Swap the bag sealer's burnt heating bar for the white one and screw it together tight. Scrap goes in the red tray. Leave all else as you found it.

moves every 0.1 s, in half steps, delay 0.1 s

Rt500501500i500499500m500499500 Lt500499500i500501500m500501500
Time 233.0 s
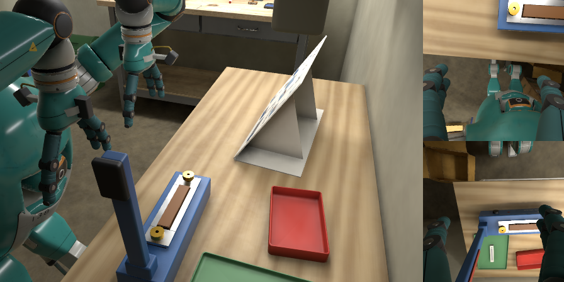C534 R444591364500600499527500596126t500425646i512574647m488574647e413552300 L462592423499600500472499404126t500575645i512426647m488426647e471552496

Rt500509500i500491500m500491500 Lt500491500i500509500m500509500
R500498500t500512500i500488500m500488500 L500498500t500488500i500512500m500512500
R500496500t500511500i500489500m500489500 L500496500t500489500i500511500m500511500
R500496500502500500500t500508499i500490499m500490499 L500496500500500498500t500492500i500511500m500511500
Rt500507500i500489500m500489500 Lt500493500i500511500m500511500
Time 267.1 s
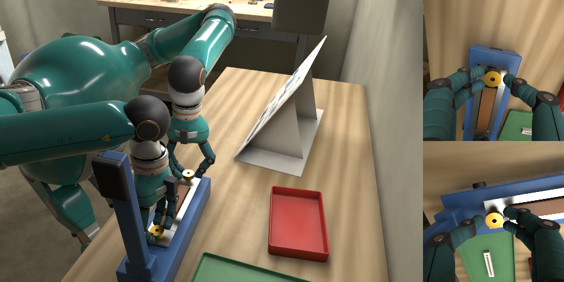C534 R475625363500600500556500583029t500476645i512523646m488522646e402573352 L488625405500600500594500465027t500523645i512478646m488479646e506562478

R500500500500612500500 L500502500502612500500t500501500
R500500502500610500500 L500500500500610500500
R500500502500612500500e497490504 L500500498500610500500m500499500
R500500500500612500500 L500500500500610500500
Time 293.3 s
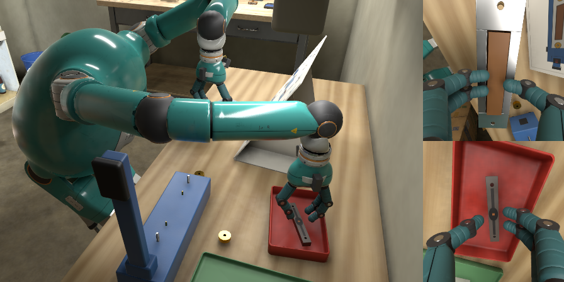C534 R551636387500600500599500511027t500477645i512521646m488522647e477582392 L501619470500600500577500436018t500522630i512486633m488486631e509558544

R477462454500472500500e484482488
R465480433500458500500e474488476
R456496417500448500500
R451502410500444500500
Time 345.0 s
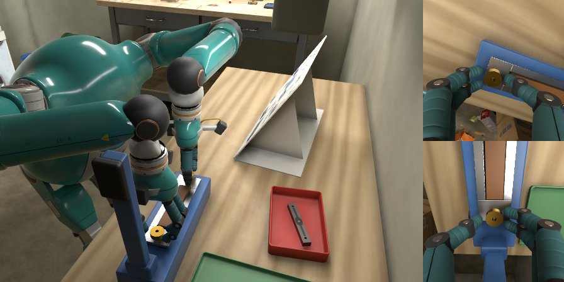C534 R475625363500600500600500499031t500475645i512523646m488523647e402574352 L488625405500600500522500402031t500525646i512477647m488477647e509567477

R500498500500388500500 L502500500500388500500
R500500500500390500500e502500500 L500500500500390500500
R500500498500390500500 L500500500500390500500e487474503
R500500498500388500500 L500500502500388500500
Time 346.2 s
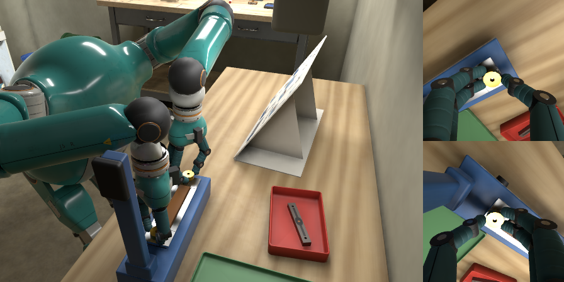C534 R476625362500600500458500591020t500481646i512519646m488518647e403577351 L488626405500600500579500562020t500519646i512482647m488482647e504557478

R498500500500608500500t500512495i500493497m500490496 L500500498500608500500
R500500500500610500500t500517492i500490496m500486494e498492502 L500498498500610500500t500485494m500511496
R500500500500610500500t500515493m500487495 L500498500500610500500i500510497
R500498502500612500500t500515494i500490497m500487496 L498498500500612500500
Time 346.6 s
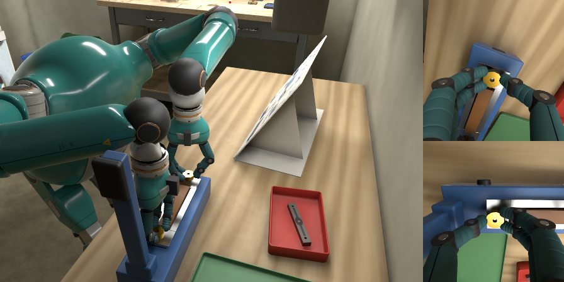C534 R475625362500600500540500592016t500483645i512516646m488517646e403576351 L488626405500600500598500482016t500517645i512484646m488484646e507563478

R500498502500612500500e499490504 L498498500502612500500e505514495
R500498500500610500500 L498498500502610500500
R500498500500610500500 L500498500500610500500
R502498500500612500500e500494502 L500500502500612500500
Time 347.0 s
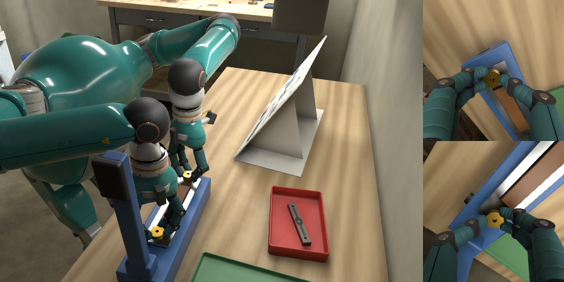C534 R475625362500600500595500531016t500483645i512516646m488516646e402574351 L488626405500600500552500415016t500517645i512484646m488484646e509567477

R502498500500612500500 L500500502500610500500
R502498500500612500500e499488504 L500498502502610500500
R502498498500612500500 L500498502502612500500
R500498498500610500500 L502500502500610500500
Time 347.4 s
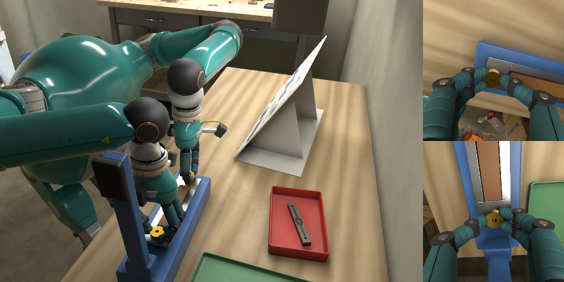C534 R475625363500600500591500459016t500483645i512515646m488516646e402573352 L487626405500600500481500402016t500517645i512485646m488484646e510570476

R502498498500610500500 L502500502500610500500
R502498498498610502500e501488504 L502498502502610500500
R502498498498612502500 L502498502502610500500
R502498498500612500500 L504500503500610500500
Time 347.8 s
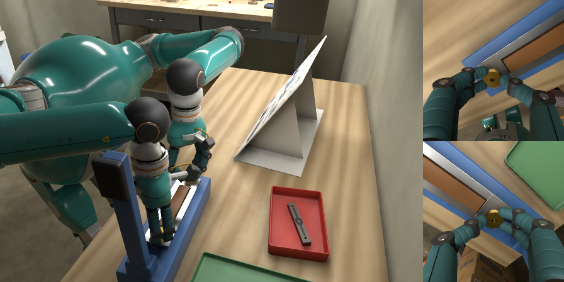C534 R475625363500600500522500402016t500483645i512515646m488516646e402571353 L487626405500600500410500457016t500517645i512485646m488484646e511575476

R500498498500612500500 L504500503500612500500e504504503
R500498498500610500500t500511496i500494498m500492497e499490504 L504498503502610500500t500489496i500507498m500507498
R500496498500610500500t500503499i500498499m500498499 L504498503502610500500t500497499i500502499m500502499
R500494498498600500500t500499500i500501500m500501500 L504496503500600500500t500501500i500499500m500499500
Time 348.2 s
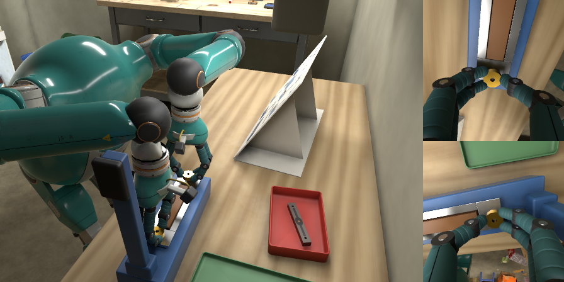C534 R476625363500600500442500419016t500482645i512515646m488516646e402570353 L487626405500600500408499538016t500518645i512484646m488484646e512577476

R500496498498560500500t500498500i500502500m500502500 L504496501500560500500t500502500i500498500m500498500
R500496500500522500500t500497500i500504500m500503500 Lt500503500i500497500m500496500
Rt500496500i500505500m500505500 Lt500503500i500495500m500495500
Rt500496499i500506500m500505500 Lt500504499i500495500
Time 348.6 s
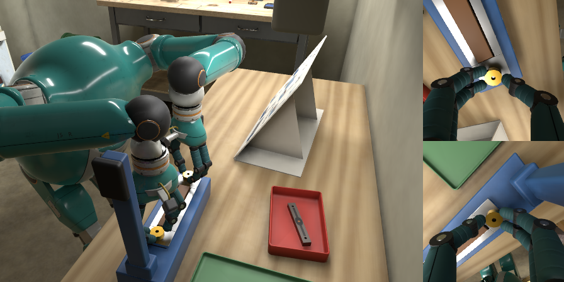C534 R476625363500600500416500446022t500479646i512518646m488519647e402569353 L488625405500600500428500569023t500521646i512482646m488481646e512577476

Rt500497500 Lm500497500
R500500500500484500500 L500500500500486500500t500502500m500498501
R500500500500444500500i500501501m500501500e498500500 L500500500500446500500i500499500
R500500500500408500500 L500498500498408498500
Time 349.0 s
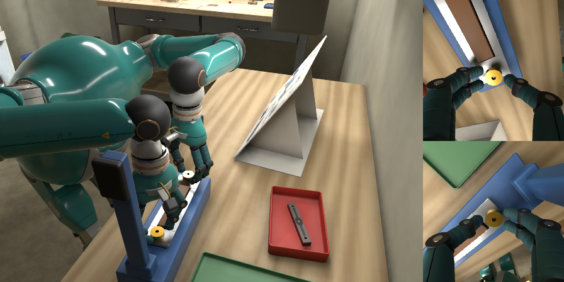C534 R476625363500600500422500438030t500475646i512523646m488523647e402569353 L488625405500600500422500562030t500525645i512477646m488478646e512577476

R500498500500392500500 L498498500498392498500i500499500m500499500
R498500500500388500500e500504498 L498500500500390500500
R498500500500388500500 L500500498500390500500
R500500502500390500500 L500500498498388500500
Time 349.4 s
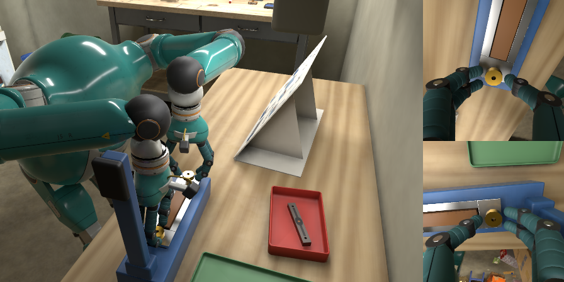C534 R476624363500600500491500400031t500475646i512523647m488523647e402570353 L487625405500600500401500487031t500525645i512477646m488477647e511574476

R498500500500390500500 L500500500498388500500
R498500500500390500500e498502500 L500500500500390500500
R498500500500390500500 L500500500500390500500e493480503
R500500500500390500500 L500498500498390500500
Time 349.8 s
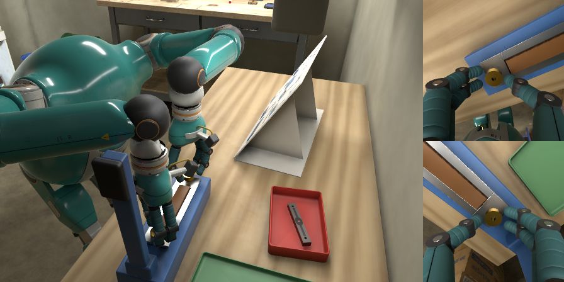C534 R475625363500600500568500426031t500475646i512523647m488523647e402572352 L488626405500600500444500417031t500525645i512476646m488476647e510571476

R500500498500390500500 L500498500498390500500
R500500498500388500500 L502500500500388500500
R500500498500388500500 L502500498500388500500
R500502500500388500500e502506498 L500500500500390500500
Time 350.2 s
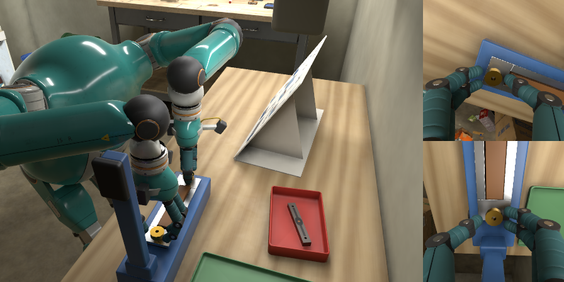C534 R475624362500600500600500501031t500475646i512523647m488523647e402574351 L488625405500600500524500403031t500525645i512476646m488476647e509567477

R500500500500390500500 L500500500500390500500
R500500500500390500500e502502500 L500500500500388500500e489476504
R500500498500388500500 L502500500500388500500
R502500500500388500500 L502498502500390500500
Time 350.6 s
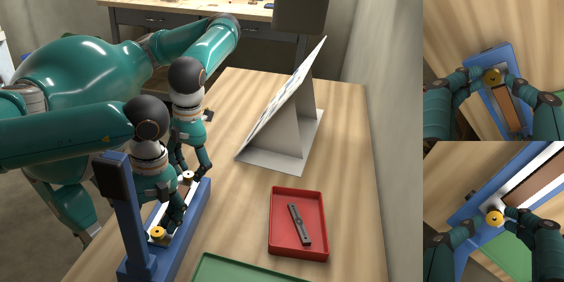C534 R475625362500600500566500575031t500475646i512523647m488523647e402575351 L488625405500600500588500453031t500525645i512476646m488476647e507563477

R502500500500390500500 L500498502500390500500
R500502500500390500500t500506500i500494500m500495500e500500500 L498500500500390498500t500495500i500505500m500505500
R500504500500388500500 L498504500500388498500
R500504500500402500500t500506500i500494500m500495500 L500504502498402500500t500495500m500505500
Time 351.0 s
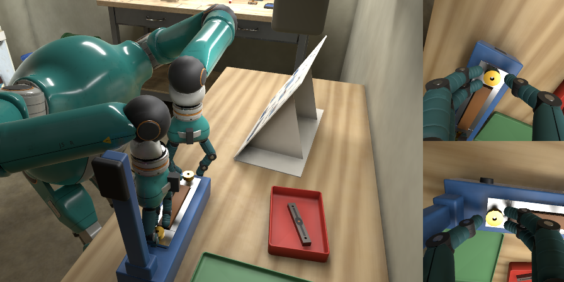C534 R476625362500600500488500599026t500478646i512521647m488521647e403576351 L488625405500600500594500534027t500523645i512478646m488478647e504559478

R500502500500446500500t500505500i500495500m500495500 L500504500498448500500t500495500i500505500m500505500
R500500500500498500500t500505498i500496498m500497499 L500500500500500500500t500499500i500500501m500501500
R500500500500554500500t500510496i500492497m500493498 L500500500502552500500t500495498i500503499m500504499
R500500500500592500500t500515493i500488495m500490496e500492502 L500502500502590500500t500489495i500507497m500508497
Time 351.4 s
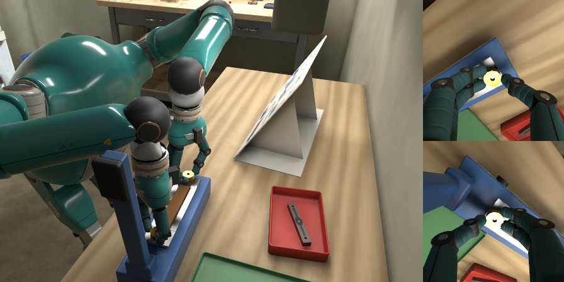C534 R476625362500600500464500593019t500481646i512517647m488518647e403577351 L488626405500600500583500556021t500520646i512482647m488482647e504559478

R500500500500606500500m500489496 L500500498500606500500t500484493i500512495m500512495
R500500500500610500500t500516494i500487496m500488496 L500500498500610502500i500511496
R500498500500610500500i500487495e500492502 L500500500500610502500t500485494i500511496e509516498
R500498500500610500500m500489496 L500498500500610500500m500510497
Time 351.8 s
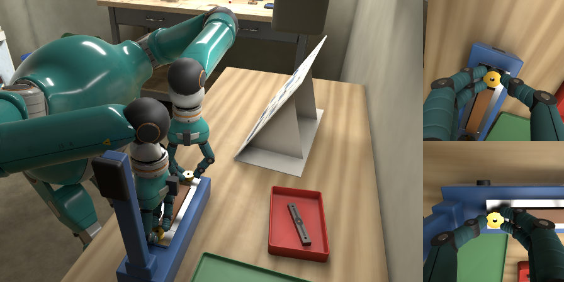C534 R475625362500600500542500591017t500483645i512517646m488516646e402576351 L488626405500600500598500480017t500518644i512483646m488484646e507563478

R500498500500610500500 L500498500500610498500
R502498500500610500500e502492502 L500500500502610500500i500511496
R502498500500610500500 L500500500502610500500
R502498500498610500500 L500500502500610500500
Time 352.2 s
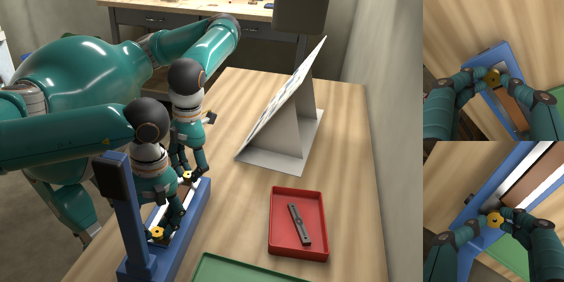C534 R475625363500600500595500530017t500483645i512516646m488516646e402574351 L488626405500600500551500414017t500518645i512483646m488484646e509567477

R502498498498610500500e499488504 L500500502500610500500
R502498498500610500500 L500500502502610500500
R502498498500612500500 L500500502502610500500
R500498498500612500500 L502500502500610500500
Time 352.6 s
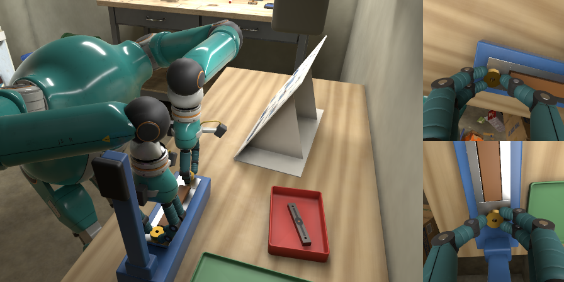C534 R475625363500600500587500450017t500482645i512516646m488516646e402573352 L487626405500600500471500404017t500518645i512483646m488484646e510571476

R500498498500610500500e497488504 L502500502500610500500
R500498498498610500500 L502500502502610500500
R500498498498610500500 L504498503502610500500
R501498496500612500500 L504500503500610500500e504506501
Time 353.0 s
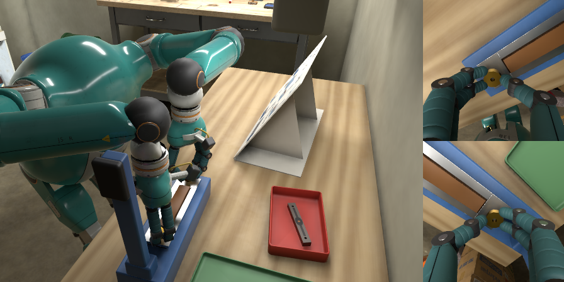C534 R476625363500600500522500402017t500482645i512516646m488516646e402571352 L487626405500600500410500457017t500518645i512483646m488485646e511575476

R501498496500612500500 L504500503500610500500
R500498498500610500500e499488504 L504498503500608500500
R500498498500610500500 L504500503502610500500
R500498498500596502500 L504500501500596500500
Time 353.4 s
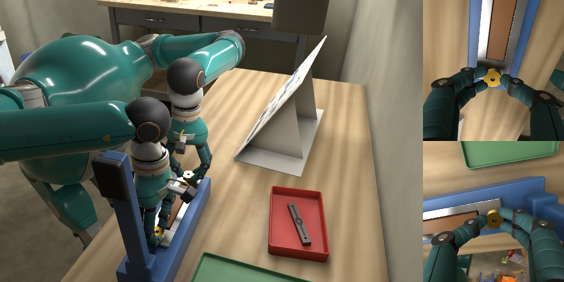C534 R476625363500600500442501418017t500482645i512516646m488516646e402570353 L487626405500600500407500538017t500518645i512483646m488485646e512577476

R500498498500554502500 L504498501500554500500
R500498498498518500500
L502500500500502498500
R498498500500500500500
